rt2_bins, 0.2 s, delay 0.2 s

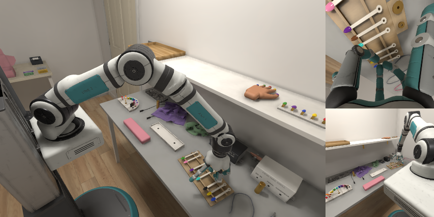R 504 -473 89, 5 -6 -100, -12 -99 5, 13, tips 0 -15 133, 112 -37 130, 8 12 133, -9 12 133, -113 -37 129. Base. Camera 17 -599 745, 58 59 -57, 73 -68 4

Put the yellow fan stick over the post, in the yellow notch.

0 128 121 115 130 129 121 233 128 128 128 128 128 128 128 128 128 128 128 128 128 128 128 128 128 128
